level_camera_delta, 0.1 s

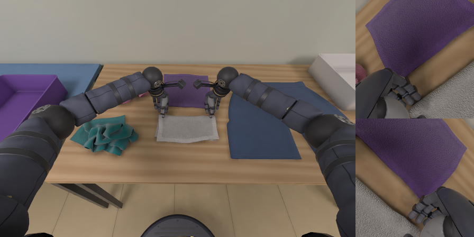R 148 558 473, 0 93 -36, -10 36 93, 26, tips 15 26 124, 21 67 125, 4 67 125, -13 68 122, -28 70 109. L -63 556 474, 0 94 -35, -9 -35 -93, 26, tips 15 -27 125, 21 -67 125, 4 -67 125, -13 -68 122, -28 -69 109. Base. Head 0 52. Camera 1394, 0 78 62, 100 0 0

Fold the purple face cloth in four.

R499490519508500500512t500492500i500509500m500508500r500508500l500508500 L500491520507500500511t500508500i500492500m500492500r500492500l500492500 B500500500 E500500
